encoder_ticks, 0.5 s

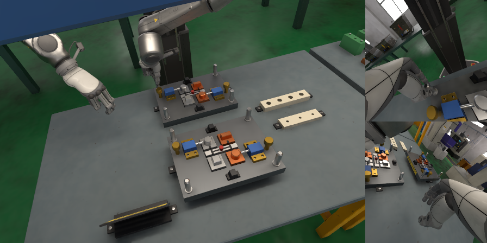R joints 64 89 -115 123 -3 -12 80, 472 -336 155, 0 1 -100, 77 63 0, 40, tips 14 23 134, 26 79 135, 7 79 135, -11 43 71. L joints 80 7 -102 102 110 -49 -73, 301 -137 80, 0 1 -100, 98 21 0, 2, tips 16 -37 134, 17 -62 135, 7 -49 68, -11 -47 60. Torso joints 871. Base. Camera 1077 -161 643, -67 9 -74, 26 96 -11
2774,3059,745,3443,2009,1910,2957,40,14,23,134,26,79,135,7,79,135,-11,43,71,2962,2130,893,3208,3300,1486,1214,2,16,-37,134,17,-62,135,7,-49,68,-11,-47,60,871,0,0,2048

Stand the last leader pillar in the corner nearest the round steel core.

2774,3059,745,3442,2009,1911,2957,40,14,22,133,26,79,135,7,79,135,-11,43,72,2958,2127,891,3202,3296,1487,1212,0,16,-46,131,19,-53,132,7,-49,68,-11,-47,60,871,0,0,2048
